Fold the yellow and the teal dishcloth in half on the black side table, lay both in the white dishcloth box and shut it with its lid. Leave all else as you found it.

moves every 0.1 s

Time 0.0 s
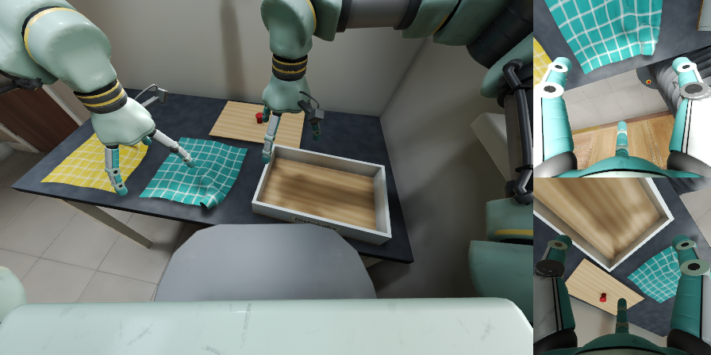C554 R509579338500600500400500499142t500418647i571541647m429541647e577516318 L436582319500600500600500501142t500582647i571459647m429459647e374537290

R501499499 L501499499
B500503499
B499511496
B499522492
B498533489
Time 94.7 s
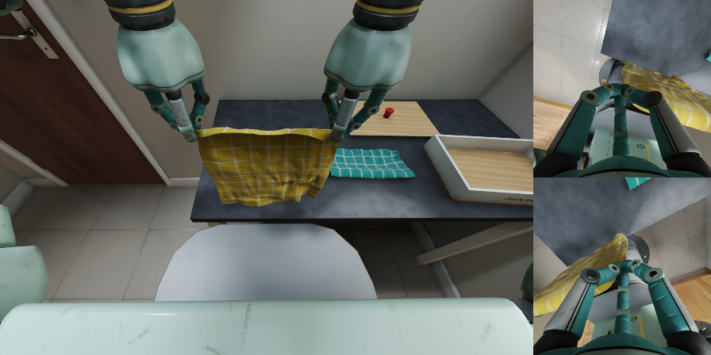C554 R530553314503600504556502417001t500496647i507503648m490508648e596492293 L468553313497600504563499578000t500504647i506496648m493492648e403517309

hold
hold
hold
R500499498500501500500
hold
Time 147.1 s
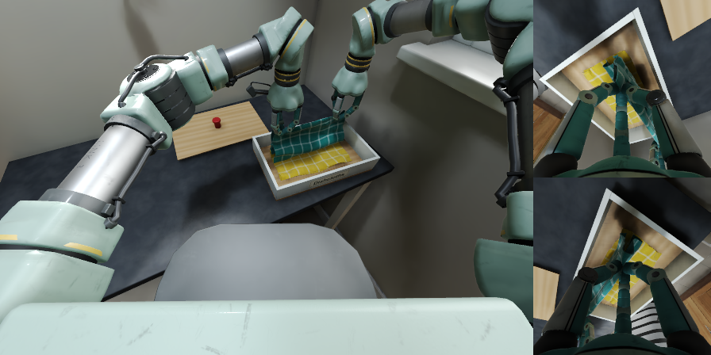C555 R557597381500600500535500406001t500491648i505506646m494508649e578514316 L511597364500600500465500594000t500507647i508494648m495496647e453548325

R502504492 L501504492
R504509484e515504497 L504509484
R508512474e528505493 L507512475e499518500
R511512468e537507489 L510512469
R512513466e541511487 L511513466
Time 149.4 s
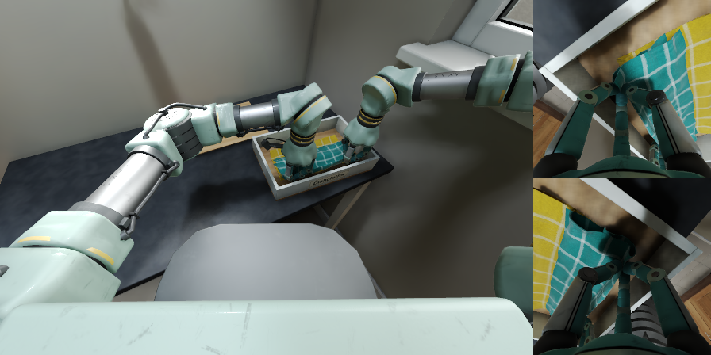C554 R567619355500600500535500406001t500491648i505506646m495508649e609531306 L521619338500600500465500594000t500507647i508494648m495496647e452567324

hold
L497499499
L498499499
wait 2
Rt500514493i489491492m515487489 Lt500489494i485510490m514509491
Rt500504495i498496496m505493493 Lt500498497i494505494m504503495
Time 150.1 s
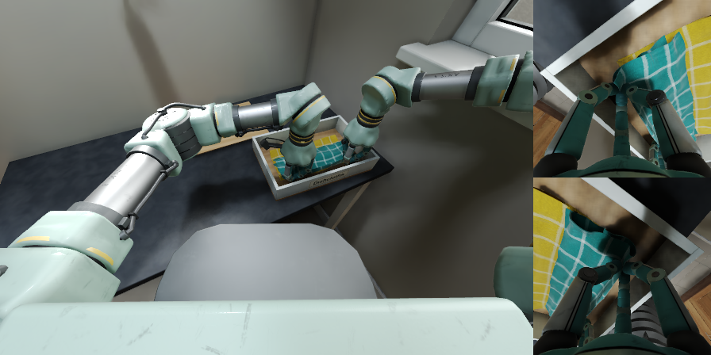C554 R566619355500600500535500406001t500491648i505506646m494508649e609531306 L520619338500600500465500594000t500507647i508494648m495496647e451567324

R499498499t500493498i509502499m493500497 Lt500509499i505499497m492496498
Rt500488499i513504501m488503499 Lt500514500i510496499m487493500
Rt500488500i514506502m487505500 Lt500514500i511495500m485492501
Rt500493500i508504501m492504500 Lt500507500i507496501m491495501
Rt500498500i502501500 Lm497498500
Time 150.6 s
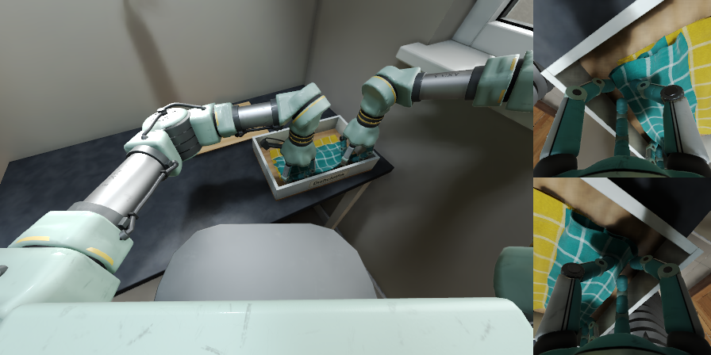C554 R566619355500600500535500406027t500478646i519511647m482511646e609531306 L520619338500600500465500594027t500522646i518490646m482489646e451567324

Lt500499500
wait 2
R499490501 L499490501m500501500
R498480503 L498479503
R496464507 L496464507
R495451510 L495452510
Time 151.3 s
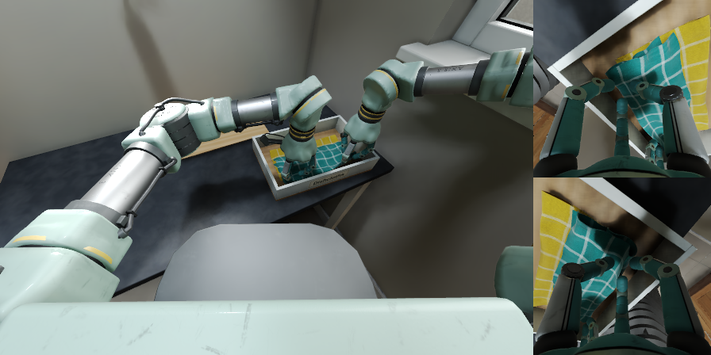C554 R566615356500600500535500406027t500479647i518510646m481511646e608529306 L520614339500600500465500594026t500521646i518489647m481490646e451564324

R493443515 L493444515
R491442518 L492443518
R491450517 L492450517
R493460514 L493460514
R495475508 L495474509
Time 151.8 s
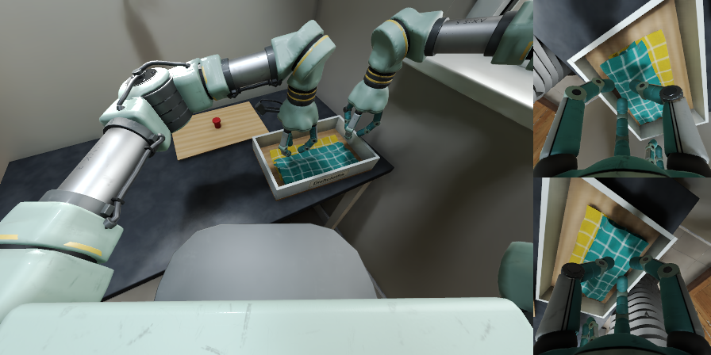C554 R564595363500600500535500406027t500479647i518510646m481511646e604519306 L518595345500600500465500594026t500521646i518489647m481490646e451548326

R497486504
hold
hold
hold
hold
R497495494 L490499501t500509500i508496500m493495500
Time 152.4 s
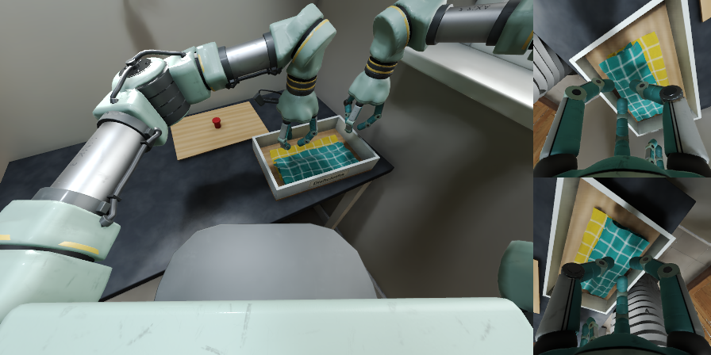C554 R563592364500600500535500406027t500479647i518510646m481511646e602518306 L517592347500600500465500594026t500521646i518489647m481490646e451545325

R495492487 L480498505t500512500i510494500m490494500
R491486478 L463497510i509495500
R487482470 L450496515
R484479464 L440496518e452501498
R482477461 L434496520
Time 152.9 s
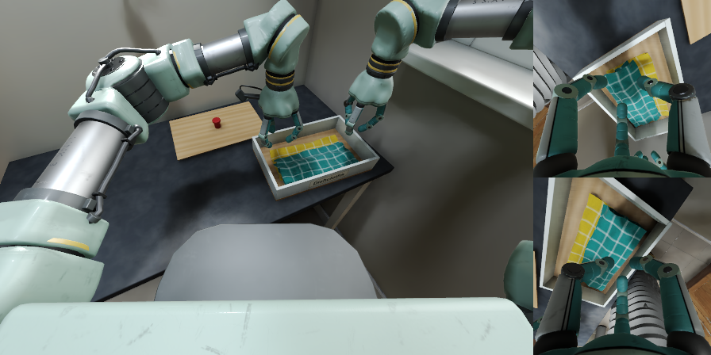C554 R560589357500600501535501406027t500479647i518510646m481511646e605514303 L506591350500600500465500594049t500533646i528484647m472484646e439545325

R482476460 L432496520
R483476459 L431496520
R483478460 L431497520500499501500
R484480461 L431499520500498501500
R485483464 L431501521500497500500
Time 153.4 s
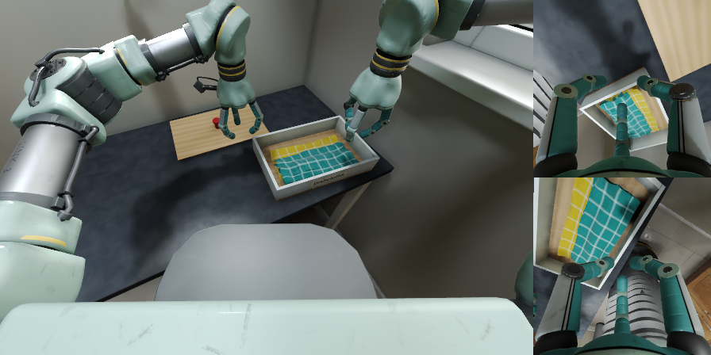C554 R554580341500600501535501406027t500479647i518510646m481511646e608509297 L478591359500600500465500594050t500533646i529483647m472484646e419544322

R486487467 L431503521500496500500
R487490469 L432505521500495500500
R487492471e498492495 L432507520500493500500
R488493472 L432507520500493500500
R488493472 L432508520501493500500
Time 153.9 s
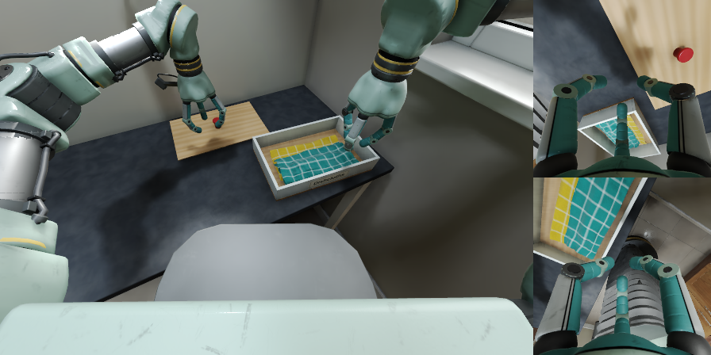C554 R549576329500600501535501406027t500479647i518510646m481511646e609505294 L452593368500600500458500591050t500533646i529483647m472484646e404544316

R488493472 L432508520501493501500
R489494472 L432508521501493501500
R489494473 L432508521500492501500
R489494473 L433508521500492500500
R489494473 L434508520500493500500
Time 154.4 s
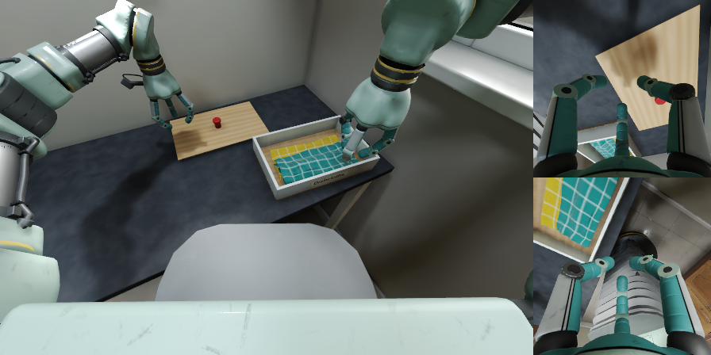C554 R544573319500600501535501406027t500479647i518510646m481511646e609503292 L426596376500600500449500586050t500533646i529483647m472484646e397544312

R490495474 L437508518501493500500
R491495478 L447506515501494501500
R493496483 L459504511
R496497489 L475502507
hold
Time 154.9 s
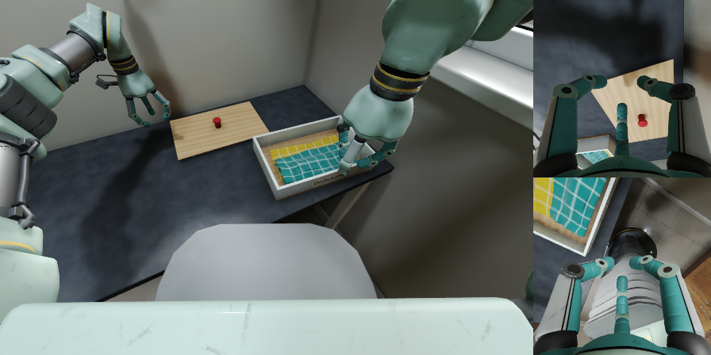C554 R541572312500600501535501406027t500479647i518510646m481511646e608501291 L406599383500600500443500582050t500533646i529483647m472484646e398545312

L496499500500499500500
hold
hold
hold
B500500499
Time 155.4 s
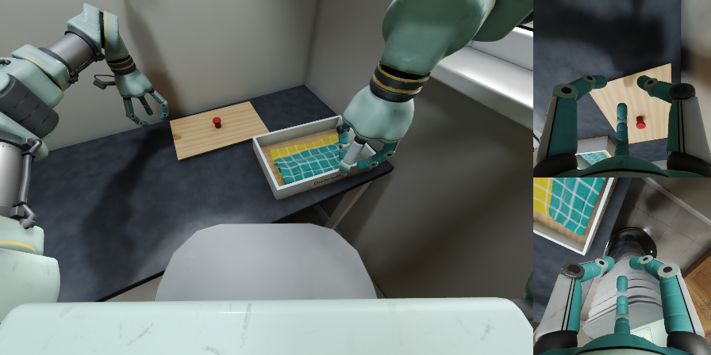C554 R541572311500600500535500406027t500479647i518510646m481511646e608501291 L405599383500600500443500582050t500533646i529483647m472484646e398545312

B501496489
B502490471
L503498499 B504484453
B505481443
B505481443
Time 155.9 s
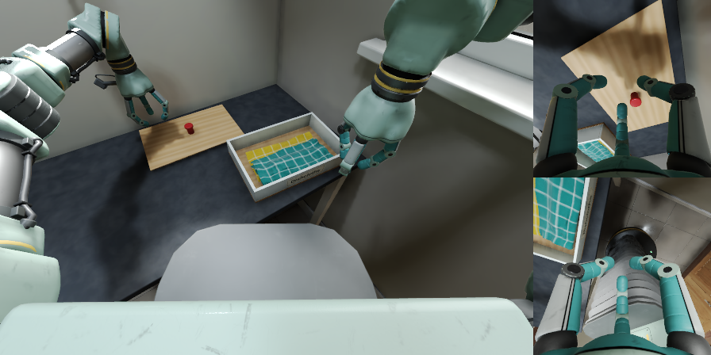C554 R542572311500600500535500406027t500479647i518510646m481511646e606501293 L405599383500600500443500582050t500533646i529483647m472484646e395545310

B504484452
B502489469
hold
hold
hold
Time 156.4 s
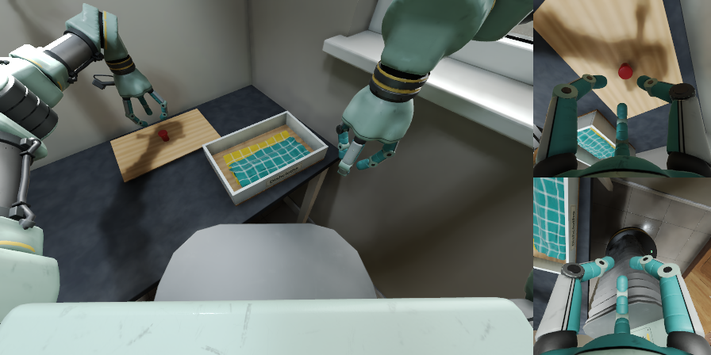C554 R541572311500600501535501406027t500479647i518510646m481511646e607501292 L404599383500600500443500582050t500533646i529483647m472484646e397545312

hold
hold
hold
hold
hold
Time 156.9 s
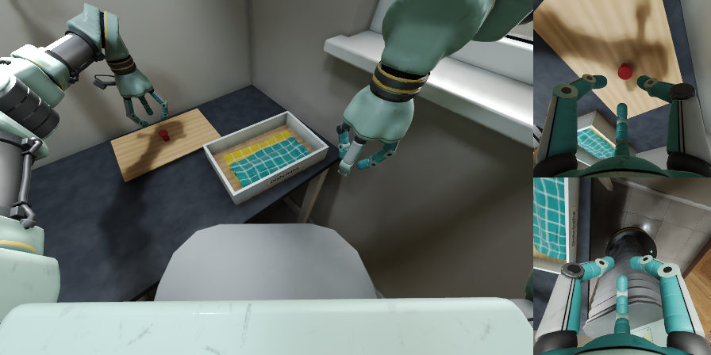C554 R541572311500600500535500406027t500479647i518510646m481511646e608501291 L405599383500600500443500582050t500533646i529483647m472484646e398545312

hold
hold
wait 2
L501506499
L501515500
L502529502
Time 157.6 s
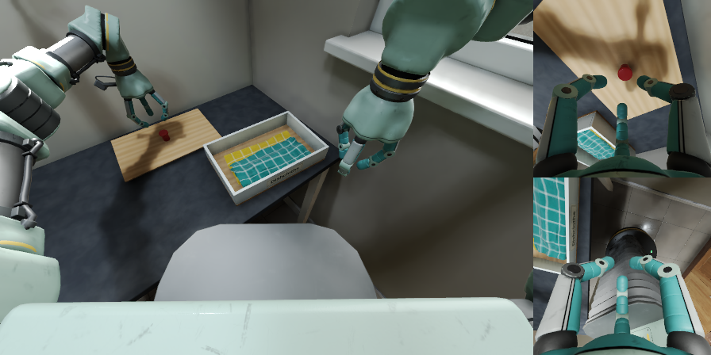C554 R541572311500600500535500406027t500479647i518510646m481511646e608501291 L405601383500600500443500582050t500533646i529483647m472484646e398546313

L502537503
L502540502500499500500
L501535501
L501528500
L501521499
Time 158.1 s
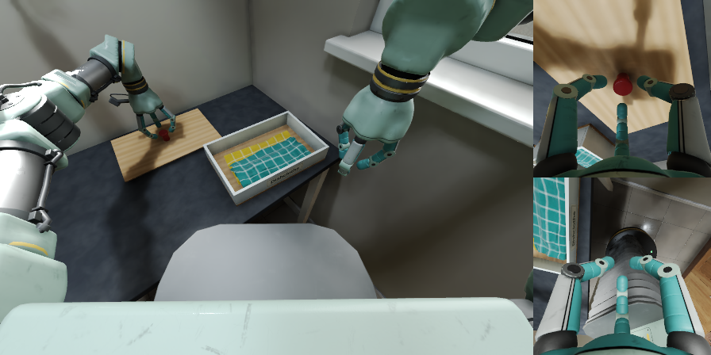C554 R541572311500600500535500406027t500479647i518510646m481511646e608501291 L405614384500600500442501581050t500533646i529483647m472484646e400554314

L501517499
L501514498
L500509498
L500505498
hold
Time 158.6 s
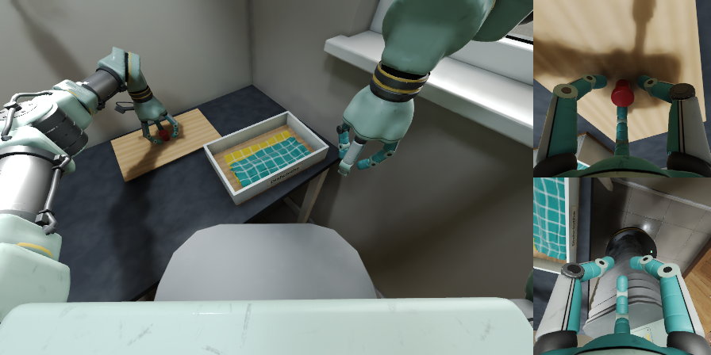C554 R541572311500600500535500406027t500479647i518510646m481511646e608501291 L405621384500600500442500581050t500533646i529483647m472484646e401557314

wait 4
L502498498
hold
hold
L501498498
L501498498
hold
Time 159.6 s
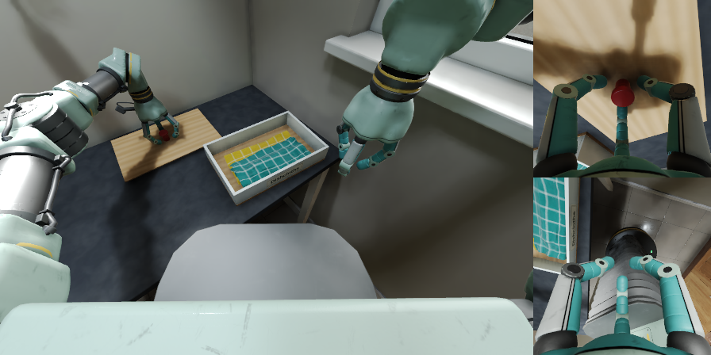C554 R541572311500600500535500406027t500479647i518510646m481511646e608501291 L405621385500600500442500581050t500533646i529483647m472484646e401557314

hold
Lt500497500i496502500m503502500
Lt500496500i495503500m504502500
Lt500496500m504502500
Lt500496500i495503500m504502500
Lt500496500i495503500m504502500
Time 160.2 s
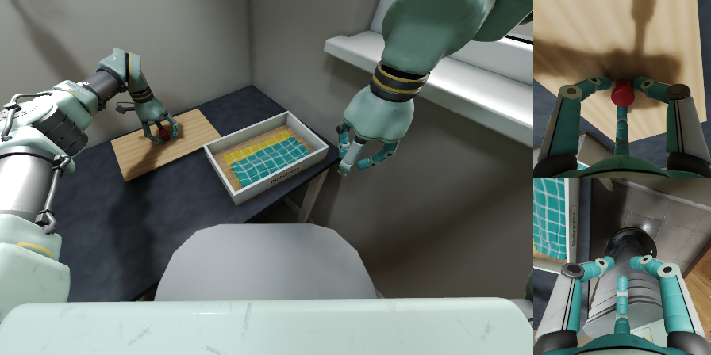C554 R541572311500600500535500406027t500479647i518510646m481511646e608501291 L405621384500600500442500581038t500527646i523487647m476486646e401557314

Lt500496500i495503500m504502500
Lt500496500i495503500m504502500
Lt500496500i495503500m504502500
Lt500496500i495503500m504502500
Lt500496500i495503499m504502500
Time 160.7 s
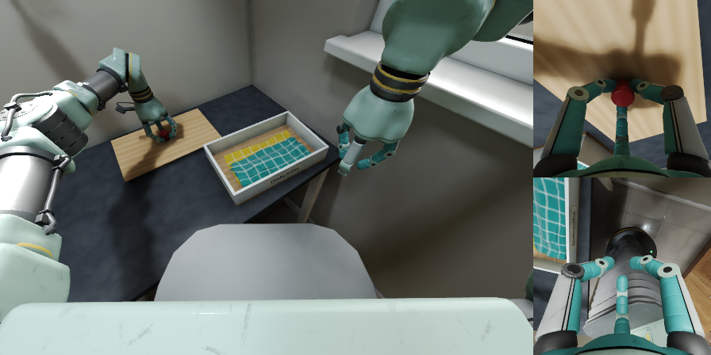C554 R541572311500600500535500406027t500479647i518510646m481511646e608501291 L405621384500600500442500581025t500521646i516490647m482489646e401557314

Lt500496500i499500499m504503500
Lt500501500m504503500
Lm504503500
Lt500494498i493505497m506504497
Lt500482492i479513487m520511487
Lt500476488i471517480m527515480
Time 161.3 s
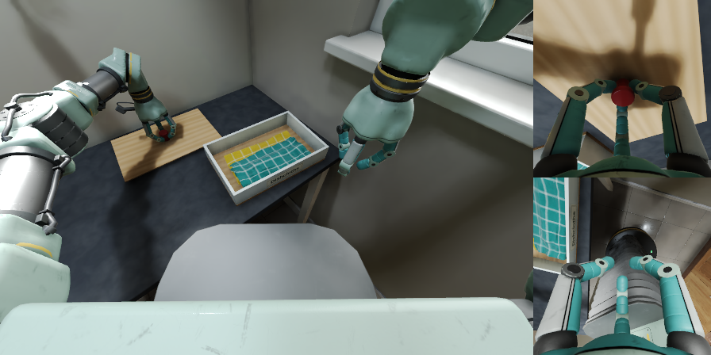C554 R541572311500600500535500406027t500479647i518510646m481511646e608501291 L406621384500600500442500581018t500519646i514491646m487492646e401557314

hold
Li473516481m525515481
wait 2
L501491498
L501484498
L501473498t500477487i472518479m527515480
L501465498t500474484i469519475m530517476
L501463498t500471482i466521471m533519472
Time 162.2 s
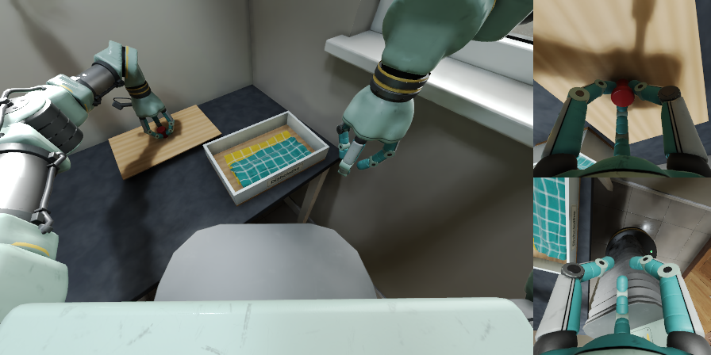C555 R541572311500600500535500406027t500479647i518510646m481511646e608501291 L406616384500600500442500581017t500518646i514491646m487492646e400554313

L501468498t500470481i465522469m534520470
L501478498
L501487498
hold
hold
